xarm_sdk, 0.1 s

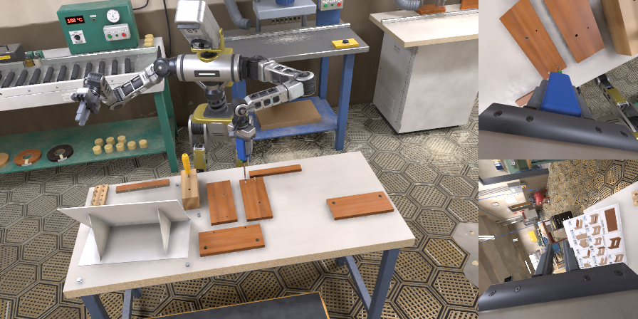R 521 -420 414, 93 0 -36, -36 3 -93, 20. L 393 193 202, 1 0 -100, -48 -88 0, 42. Base. Camera 1705 442 1194, -77 -16 -62, -15 99 -7
right.set_servo_cartesian([520.6, -420.3, 414.0, -110.9, 1.4, -90.5])
right.set_gripper_position(151)
left.set_servo_cartesian([393.3, 192.6, 202.2, -179.8, -0.2, -28.6])
left.set_gripper_position(324)
base.move(0.0, 0.0, 0.0)

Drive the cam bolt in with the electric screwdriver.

right.set_servo_cartesian([521.9, -419.6, 413.7, -111.0, 1.4, -90.5])
left.set_servo_cartesian([392.5, 193.7, 188.2, -180.0, 0.2, -29.1])
left.set_gripper_position(245)
